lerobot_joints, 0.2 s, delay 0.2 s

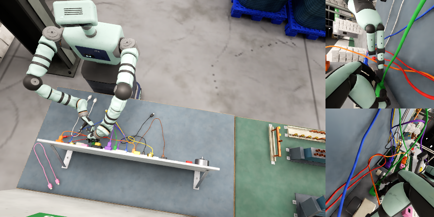R joints 94 27 -121 98 2 -72 78, 563 7 73, 93 -14 -34, 15 99 0, 61, tips 13 -11 103, 13 89 104, 5 36 62. L joints 107 31 -137 76 59 16 7, 615 66 61, 50 1 -87, 1 100 1, 7, tips 15 -26 91, 15 -52 91, 5 -38 53. Torso joints 236. Base. Camera 760 481 1290, -36 0 -93, -15 99 6
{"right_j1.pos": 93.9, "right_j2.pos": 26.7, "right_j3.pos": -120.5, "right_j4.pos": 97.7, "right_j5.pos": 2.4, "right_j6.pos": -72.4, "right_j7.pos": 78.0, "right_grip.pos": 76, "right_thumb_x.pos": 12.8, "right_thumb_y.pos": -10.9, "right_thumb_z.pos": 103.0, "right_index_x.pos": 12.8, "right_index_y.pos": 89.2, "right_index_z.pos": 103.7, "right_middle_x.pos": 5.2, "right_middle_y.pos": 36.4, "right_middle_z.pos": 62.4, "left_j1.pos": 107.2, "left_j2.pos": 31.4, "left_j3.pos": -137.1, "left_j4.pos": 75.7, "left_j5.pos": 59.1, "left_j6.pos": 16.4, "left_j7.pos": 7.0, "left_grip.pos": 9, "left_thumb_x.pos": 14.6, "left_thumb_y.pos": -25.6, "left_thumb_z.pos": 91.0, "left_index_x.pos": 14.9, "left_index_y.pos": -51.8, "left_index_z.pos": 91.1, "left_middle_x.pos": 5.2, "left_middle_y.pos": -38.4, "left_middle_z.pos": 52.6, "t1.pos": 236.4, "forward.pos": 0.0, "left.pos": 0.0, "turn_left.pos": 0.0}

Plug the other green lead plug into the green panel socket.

{"right_j1.pos": 94.1, "right_j2.pos": 26.8, "right_j3.pos": -120.5, "right_j4.pos": 98.1, "right_j5.pos": 2.6, "right_j6.pos": -72.6, "right_j7.pos": 77.9, "right_grip.pos": 76, "right_thumb_x.pos": 13.0, "right_thumb_y.pos": -10.3, "right_thumb_z.pos": 103.1, "right_index_x.pos": 12.8, "right_index_y.pos": 89.3, "right_index_z.pos": 103.8, "right_middle_x.pos": 5.3, "right_middle_y.pos": 36.4, "right_middle_z.pos": 61.8, "left_j1.pos": 107.3, "left_j2.pos": 30.4, "left_j3.pos": -137.6, "left_j4.pos": 73.1, "left_j5.pos": 52.8, "left_j6.pos": 17.3, "left_j7.pos": 13.8, "left_grip.pos": 0, "left_thumb_x.pos": 15.7, "left_thumb_y.pos": -36.0, "left_thumb_z.pos": 86.1, "left_index_x.pos": 16.8, "left_index_y.pos": -41.4, "left_index_z.pos": 84.9, "left_middle_x.pos": 5.2, "left_middle_y.pos": -38.4, "left_middle_z.pos": 52.7, "t1.pos": 235.0, "forward.pos": 0.0, "left.pos": 0.0, "turn_left.pos": 0.0}
